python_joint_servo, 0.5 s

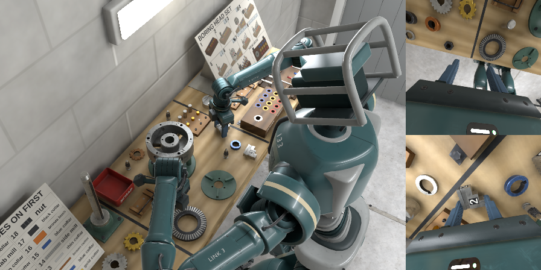R joints 70 48 -92 101 -107 76 -2, 437 -215 15, 0 1 -100, -85 53 0, 47. L joints 116 74 -111 136 -82 88 62, 312 269 201, 0 0 -100, 3 -100 0, 63. Torso joints 382. Base. Camera -70 725 1219, 35 -55 -76, -85 -53 0
right.servo_j([1.215, 0.836, -1.602, 1.770, -1.865, 1.327, -0.039])
right.gripper.move(0.047)
left.servo_j([2.030, 1.284, -1.939, 2.371, -1.432, 1.532, 1.086])
left.gripper.move(0.063)
torso.move(0.382)
base.move(0.000, 0.000, 0.000)

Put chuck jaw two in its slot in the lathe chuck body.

right.servo_j([1.245, 0.847, -1.586, 1.806, -1.848, 1.366, -0.032])
right.gripper.move(0.037)
left.servo_j([2.021, 1.254, -1.919, 2.330, -1.366, 1.504, 1.202])
left.gripper.move(0.042)
